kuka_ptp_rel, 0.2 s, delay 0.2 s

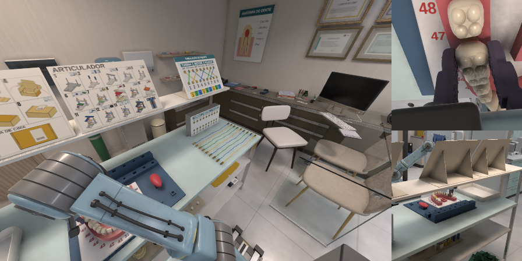R joints -45 42 -15 96 -3 51 0, 510 302 76, 1 -4 -100, 20 -98 4, 28. Torso joints 510. Base. Camera 5 124 697, 61 -57 -56, -68 -73 0

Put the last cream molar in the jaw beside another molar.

PTP_REL {A1 0.15, A2 0.41, A3 0.16, A4 0.30, A5 0.36, A6 -0.86, A7 0.11}
GRIP(0.0)
